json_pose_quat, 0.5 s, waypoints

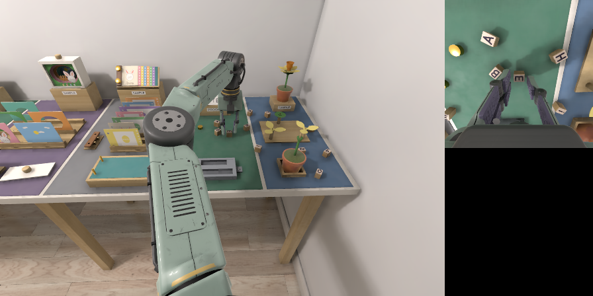R 896 68 41, 0 0 -100, 12 -99 0, 32. Base. Camera 240 11 513, 75 10 -66, 13 -99 0
{"arm": {"position": [0.896, 0.068, 0.041], "rotation": [0.001, 0.998, 0.060, -0.001], "gripper": 0.032}, "base": [0.000, 0.000, 0.000]}

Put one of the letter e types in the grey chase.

{"arm": {"position": [0.896, 0.068, 0.031], "rotation": [0.001, 0.998, 0.059, 0.000], "gripper": 0.017}}
